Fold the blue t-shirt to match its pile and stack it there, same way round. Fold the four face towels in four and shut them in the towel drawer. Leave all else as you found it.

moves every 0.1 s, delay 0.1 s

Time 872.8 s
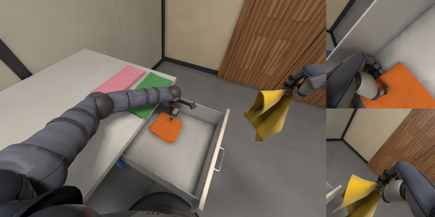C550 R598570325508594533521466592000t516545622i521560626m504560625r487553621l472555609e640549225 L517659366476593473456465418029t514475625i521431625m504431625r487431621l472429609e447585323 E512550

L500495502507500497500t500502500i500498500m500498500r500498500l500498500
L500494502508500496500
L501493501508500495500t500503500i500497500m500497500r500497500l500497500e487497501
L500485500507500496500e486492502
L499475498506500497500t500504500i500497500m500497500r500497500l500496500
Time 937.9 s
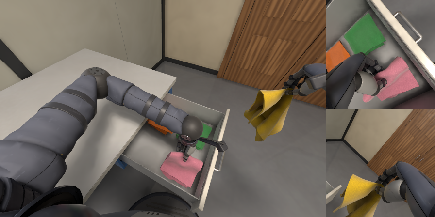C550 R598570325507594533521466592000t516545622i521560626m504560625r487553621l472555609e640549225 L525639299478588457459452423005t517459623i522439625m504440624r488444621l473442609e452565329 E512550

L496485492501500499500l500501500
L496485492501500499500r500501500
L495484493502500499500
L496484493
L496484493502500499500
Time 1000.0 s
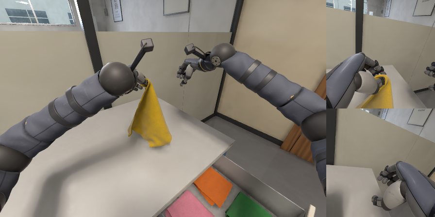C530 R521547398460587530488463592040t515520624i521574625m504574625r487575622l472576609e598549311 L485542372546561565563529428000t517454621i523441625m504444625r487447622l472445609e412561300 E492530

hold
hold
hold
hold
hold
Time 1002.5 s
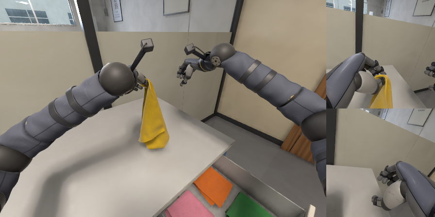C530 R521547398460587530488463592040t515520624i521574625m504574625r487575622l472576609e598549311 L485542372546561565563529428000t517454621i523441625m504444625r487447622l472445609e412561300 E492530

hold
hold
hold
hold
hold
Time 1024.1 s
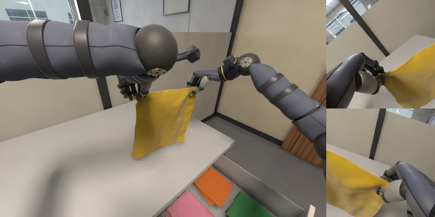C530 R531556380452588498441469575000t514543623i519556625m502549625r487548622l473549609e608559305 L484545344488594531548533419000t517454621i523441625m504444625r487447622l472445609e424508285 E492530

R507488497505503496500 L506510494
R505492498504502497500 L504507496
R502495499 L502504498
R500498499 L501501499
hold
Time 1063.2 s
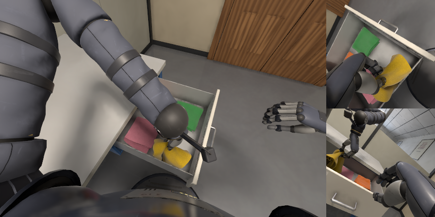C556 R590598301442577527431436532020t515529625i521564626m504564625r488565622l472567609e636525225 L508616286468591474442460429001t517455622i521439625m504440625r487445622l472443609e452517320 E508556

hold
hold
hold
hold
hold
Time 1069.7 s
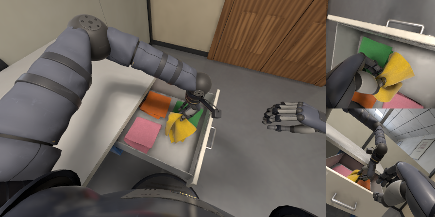C556 R590598301442577527431436532020t515529625i521564626m504564625r488565622l472567609e637525225 L523630323446582481433445450001t517455622i521439625m504440625r487445622l472443609e460541326 E508556

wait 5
L501500502
L502501504
L503502506
L503503507499500501500e505501499
L504505509
L506506512
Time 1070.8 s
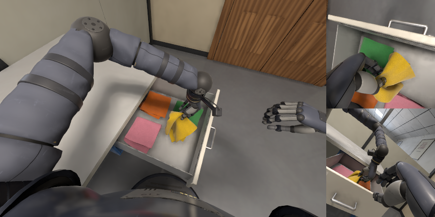C556 R590598301442577527431436532020t515529625i521564626m504564625r488565622l472567609e637525225 L525631326446582480434444451001t517455622i521439625m504440625r487445622l472443609e462542326 E508556

L506507512499499500500
L505507511
L505508511499499499500
Re500499500 L505508511499499499500e502514500
Re500499500 L505509510499498499500e500519500
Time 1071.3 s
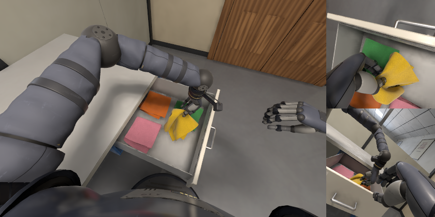C556 R590598301442577527431436532020t515529625i521564626m504564625r488565622l472567609e637525225 L528635332446581478434443451001t517455622i521439625m504440625r487445622l472443609e465547325 E508556

L504510509499497499500e501519500
L503509508499497499500e499514499
L503507506499498499500e500512499
L502506505500498499500e498510499
L501505502500499499500e499511500
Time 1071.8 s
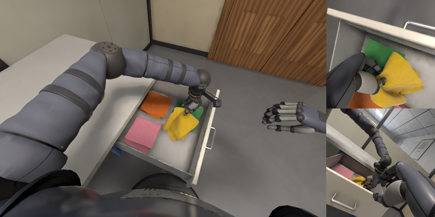C556 R590598301442577527431436532020t515529625i521564626m504564625r488565622l472567609e637525225 L530640337449582474435443449001t517455622i521439625m504440625r487445622l472443609e465556325 E508556

L500502502
hold
hold
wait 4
L501501500
L502502501499501500500
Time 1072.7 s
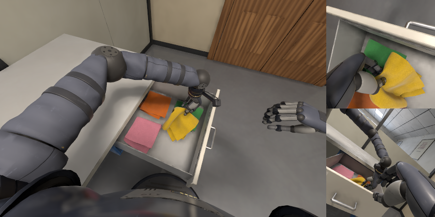C556 R590598301442577527431436532020t515529625i521564626m504564625r488565622l472567609e637525225 L530641337450582473435444449001t517455622i521439625m504440625r487445622l472443609e464558325 E508556

L503504502499502500500
L504505503500502499500e501510498
L505506503500503499500e502513498
L504507505500504499500e504513498
L505508505499504498500e502514497
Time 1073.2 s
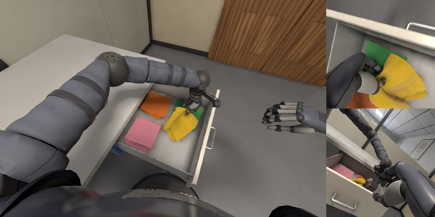C556 R590598301442577527431436532020t515529625i521564626m504564625r488565622l472567609e637525226 L532643339450582474433444451001t517455622i521439625m504440625r487445622l472443609e466562324 E508556

L505508505499504497500e502513497
L505509504499504497500e502512497
L505508505500503497500e501512497
L504506504500503497500e498513497
L504505503500503497500e498511497
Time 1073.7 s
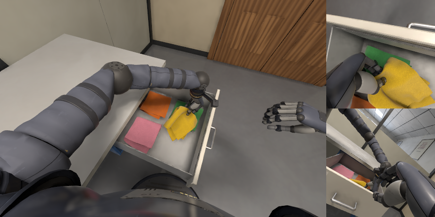C556 R590598301442577527431436532020t515529625i521564626m504564625r488565622l472567609e637525225 L535648342451584477427446457001t518455622i521439625m504440625r487445622l472443609e467570323 E508556

L502504503500502497500e499507499
L502503501e499507498
L501501501
hold
hold
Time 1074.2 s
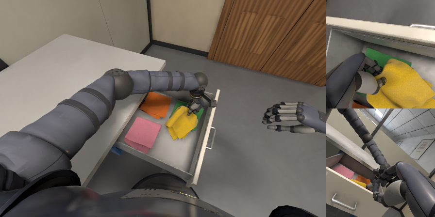C556 R590598301442577527431436532020t515529625i521564626m504564625r488565622l472567609e637525225 L537650343454586478424449460001t518455622i521439625m504440625r487445622l472443609e467574322 E508556

L497496498500499500500
L495491495501497500500
L493486493502495500500
L491482490502494500500
L489476488502493499500
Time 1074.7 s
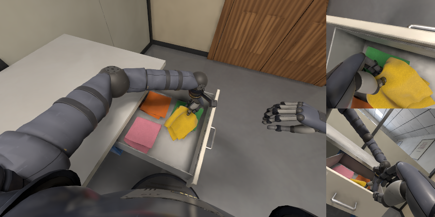C556 R590598301442577527431436532020t515529625i521564626m504564625r488565622l472567609e637525225 L535646341455586477426450455001t518455622i521439625m504440625r487445622l472443609e463572323 E508556

L488472486502493498500
L488469485502493497500
L489469484502494497500e479482505
L490469486502495497500e480481504
L490468488502495497500e482481503
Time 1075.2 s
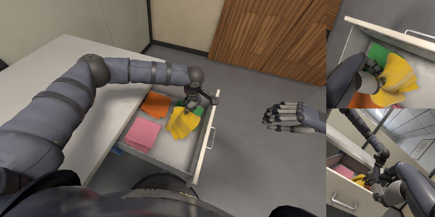C556 R590598301442577527431436532020t515529625i521564626m504564625r488565622l472567609e637525225 L529631333462589476430456444001t517455622i521439625m504440625r487445622l472443609e450564326 E508556

L490466491503495496500e482482502
L491465494503496496500
L490465496502497497500
L490465498502497498500
L490466499502497498500
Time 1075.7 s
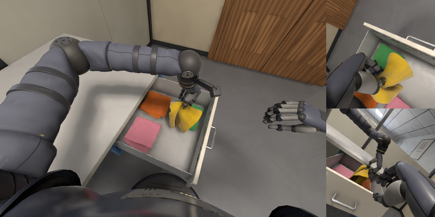C556 R590597301442577527431436533020t515529625i521564626m504564625r488565622l472567609e636524225 L524612329471593479432464436001t517455622i521439625m504440625r487445622l472443609e440553327 E508556

L489466500502498497500
L488466501502498497500
L487467502502498497500
L485468503501498498500e483483496
L484469505501498498500e482484495
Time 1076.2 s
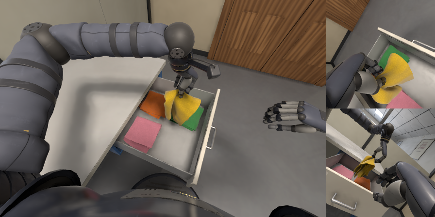C556 R590597301442577527431436532020t515529625i521564626m504564625r488565622l472567609e636524225 L518593329477596482433471431000t517455622i521439625m504440625r487445622l472443609e432545326 E508556

L482470507502498497500e478485493
L479473508502498497500
L476474509501499497500
L474477510500499498500
L473479512501498498500
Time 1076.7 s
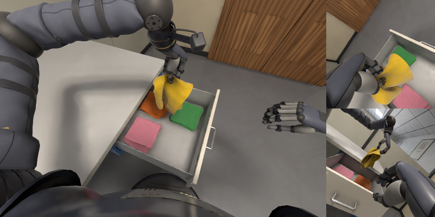C556 R590598301442577527431436532020t515529625i521564626m504564625r488565622l472567609e637525225 L507578333483597484434476428000t517455622i521439625m504440625r487445622l472443609e419539322 E508556

L472481512501499498500
L470485512500499498500
L469488513
L468494514500499499500
L468498514
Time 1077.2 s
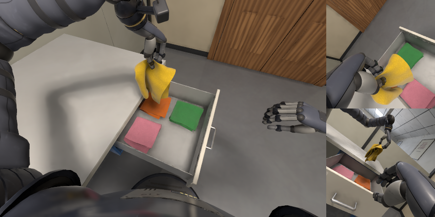C556 R590598301442577527431436532020t515529625i521564626m504564625r488565622l472567609e637525225 L492569340487598484435480427000t517455622i521439625m504440625r487445622l472443609e405538315 E508556

L468500514500499500500
L468500515500499501500e481501486
L468500515500499501500
L468500515
L468500515500499500500
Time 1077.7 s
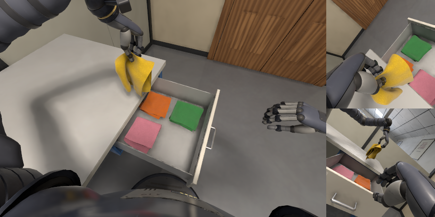C556 R590598301442577527431436532020t515529625i521564626m504564625r488565622l472567609e637525225 L474569348487598484436480426000t517455622i521439625m504440625r487445622l472443609e394541307 E508556

L468500516
L468500516499499501500
L468500516
L469500516
L469500516500499501500
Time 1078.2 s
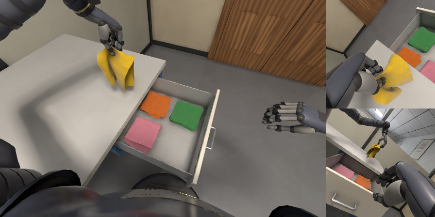C556 R590598301442577527431436532020t515529625i521564626m504564625r488565622l472567609e637525225 L456569356487598483438479425000t517455622i521439625m504440625r487445622l472443609e387543302 E508556

L473500514499499501500
L478500511499500501500
L484500508
L489500506500500501500e498496497
L494500503e499495498
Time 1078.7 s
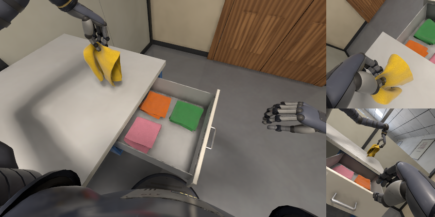C556 R590598301442577527431436533020t515529625i521564626m504564625r488565622l472567609e637525225 L443569363486597482438477425000t517455622i521439625m504440625r487445622l472443609e385544299 E508556

Le500499500
hold
hold
hold
hold
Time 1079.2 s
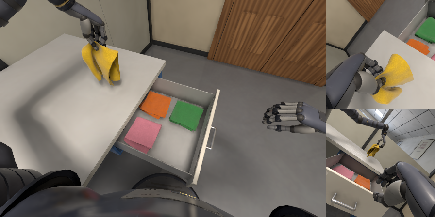C556 R590598301442577527431436532020t515529625i521564626m504564625r488565622l472567609e637525225 L441569364485597482438477425000t517455622i521439625m504440625r487445622l472443609e384544299 E508556

hold
E512493
E537477
E564460
E579450
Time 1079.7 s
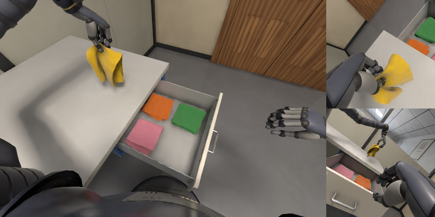C554 R593599296443577530432436536020t515529625i521564626m504564625r488565622l472567609e636525218 L448570367484597482435476428000t517455622i521439625m504440625r487445622l472443609e388544304 E511554

E572454
E547470
hold
hold
hold
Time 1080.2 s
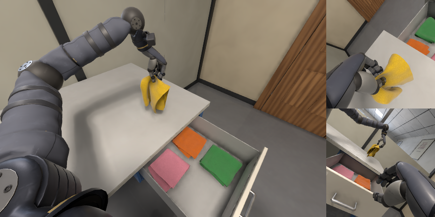C543 R609603261456577546447436555020t515529625i521564626m504564625r488565622l472567609e625529174 L493574374480597488415477452000t517455622i521439625m504440625r487445622l472443609e417548334 E529542

hold
hold
hold
B500500502
B500500512
B500500529
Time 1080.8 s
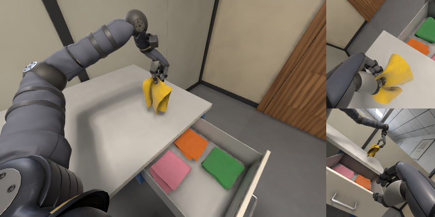C542 R609603260456577547448436556020t515529625i521564626m504564625r488565622l472567609e625530173 L494574374480597488415476453000t517455622i521439625m504440625r487445622l472443609e418548335 E530542

R499499501 L498500500 B500500546
L497500501 B500500556
R499500501 B500500560
B500500555
R500500500 L500499499 B500500544
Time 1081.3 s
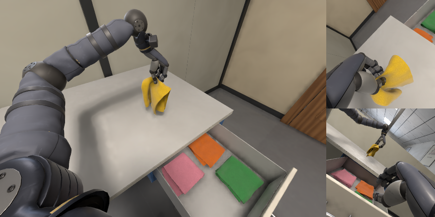C542 R609603260456577547448436556020t515529625i521564626m504564625r488565622l472567609e625530173 L494574374480597488415477453000t517455622i521439625m504440625r487445622l472443609e418548334 E530542

R500500499 B500500528
L501500499
R501500498 L503500499
hold
hold
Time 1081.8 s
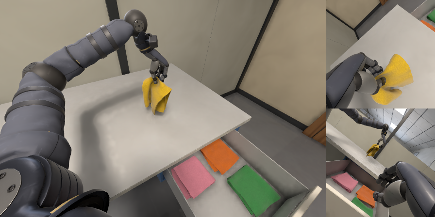C542 R609603260456577547448436556020t515529625i521564626m504564625r488565622l472567609e625530173 L494574374480597488415477453000t517455622i521439625m504440625r487445622l472443609e418548334 E530542

hold
hold
hold
E492497
E469488
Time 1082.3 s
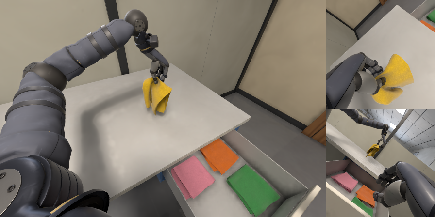C542 R609603260456577547448436556020t515529625i521564626m504564625r488565622l472567609e625529173 L494574374480597488415477453000t517455622i521439625m504440625r487445622l472443609e418548335 E530542

E441478
E422472
E424473
E447481
hold
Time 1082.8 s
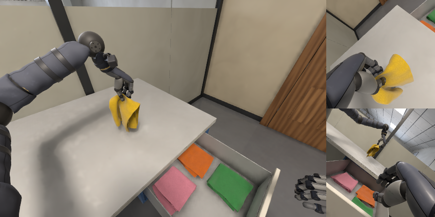C536 R596605288444577532434436539020t515529625i521564626m504564625r488565622l472567609e635532209 L454576365484597483432477431000t517455622i521439625m504440625r487445622l472443609e391551305 E513536

hold
hold
hold
hold
hold
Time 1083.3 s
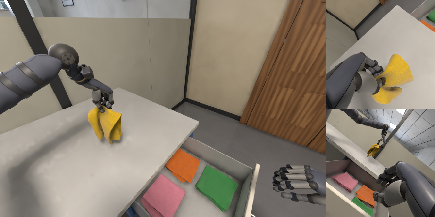C534 R590606297442577527430436532020t515529625i521564626m504564625r488565622l472567609e637532222 L441577360485597482439477424000t517455622i521439625m504440625r487445622l472443609e384551294 E508534

R502500506501505502500 L502499500
R503499513502509503500 L504498501500499500500
R504499516502510504500 L506497502
R505499517502510505500m500501500 L508496503500499500500
R506499519502511506500 L510496504500498500500
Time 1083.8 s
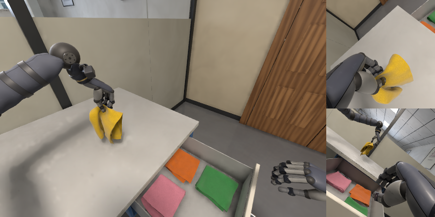C534 R591605302442574534437432538020t515529625i521564626m504564625r488565622l472567609e638535221 L442576360486597481439477424000t517455622i521439625m504440625r487445622l472443609e385551295 E508534

R506499520501511507500 L512495504500498500500
R506498521501512507500 L515494505500498500500
R507498523501512508500i500501500 L516492506500497500500
R507499523501512509500 L518492507500496500500
R507499523501513509500 L520491507500496500500
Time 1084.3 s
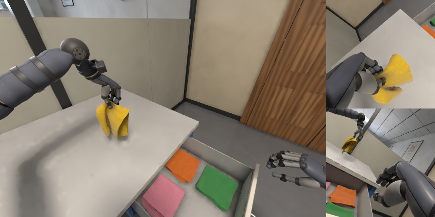C534 R594604314441565548456424548021t515529625i521564626m504565625r488565622l472567609e640545219 L449573363486597481443476422000t517455622i521439625m504440625r487445622l472443609e390549300 E508534

R507499524500513510500 L523490508500496500500
R506500525499512511500l500501500 L524490508501496500500
R505501525498512512500 L525490509501496500500
R504502525498511512500 L525489509500496500500
R503502526497510513500 L525489509500496500500e522487511
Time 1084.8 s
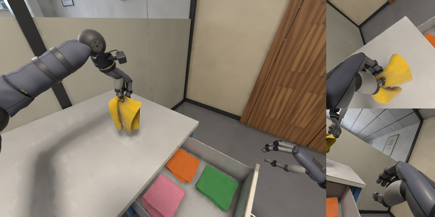C534 R598604328442554561484419556021t515529625i521565626m504565625r488565622l472568609e641561219 L462568367488597480449477417000t516455622i521439625m504440625r487445622l472443609e400545307 E508534

R501502526496510514500t500499500m500501500r500501500 L524490509500495500500
R498503525496509514500 L524489508501495500500
R496503525495508515500 L524489508501496500500
R492504526494507515500 L525489509500496500500
R489504526494505515500i500501500l500501500 L525490509500496500500
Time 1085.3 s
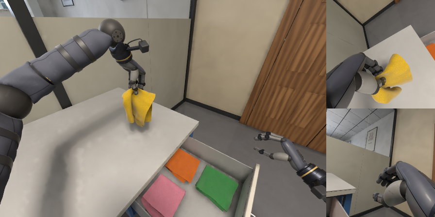C534 R597605342440543567515424563023t515528625i521565626m504566625r488566622l472568609e638581222 L475562372490597479456477413000t516455622i521439625m504440625r487445622l472443609e413539313 E508534

R486504525493503516500 L525490509500495500500
R483503525493502516500 L524489509500495500500
R479502524493501515500 L523490508500496500500
R476501523492500515500t500499500r500501500 L521491507501497500500
R472500522492499514500 L518491506501497500500
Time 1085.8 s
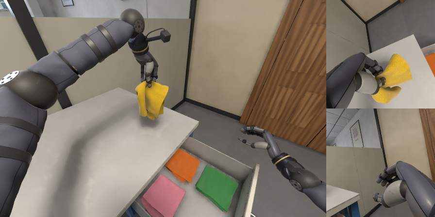C534 R588606356432533565539441571023t515528625i521566626m504566625r488566622l472569609e631597232 L489556377491597478463476410000t516455622i521439625m504440625r487445622l472443609e428534317 E508534

R469499521492497514500 L516492506500497500500
R467496520492496514500 L515494505500497500500
R466495519493495513500m500501500 L513495504
R464494516493494512500 L510495503501498500500
R462492514493493511500 L508495503
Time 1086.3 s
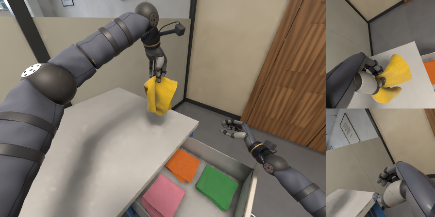C534 R570605367420522556547465581024t515527625i521566626m504566625r488567622l472569609e622607246 L498553380492597477468476408001t516455622i521439625m504440625r487445622l472443609e440531318 E508534

R461491512493492510500 L506497502500499500500
R462490510493492510500i500501500l500501500 L505498502500499500500
R462489508494491509500
R462488506495491508500
R465486504495492507500
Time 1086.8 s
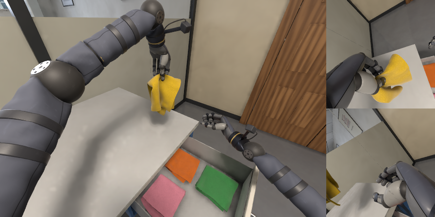C534 R548599373409511540539485591025t515527625i521567626m504567625r488567622l472569609e616606260 L501551382493597478470477408001t516455622i521439625m504440625r487445622l472443609e444530318 E508534

R465487502495491506500e494488521
R468487501496491506500e497483521
R470487500496492505500t500499500r500501500
R472489499496493504500e487503513
R476489499497494504500e485508510
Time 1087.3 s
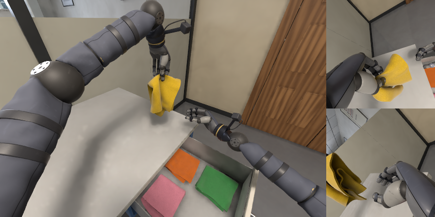C534 R530592374403503524524497597025t515527625i521567626m504567625r488567622l472569609e612601271 L501552382493597478470477408001t516455622i521439625m504440625r487445622l472443609e444530318 E508534

R486493499498496502500e490506505
Re497502501
hold
hold
hold
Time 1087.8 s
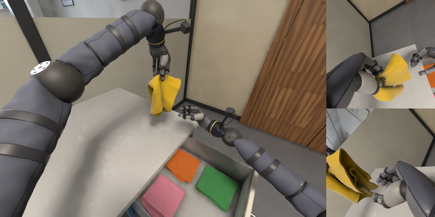C534 R523589373402500518518501598026t515526625i521567626m504567625r488568622l472569609e608604274 L501551382493597478470477408001t516455622i521439625m504440625r487445622l472443609e444530318 E508534

hold
hold
hold
hold
hold
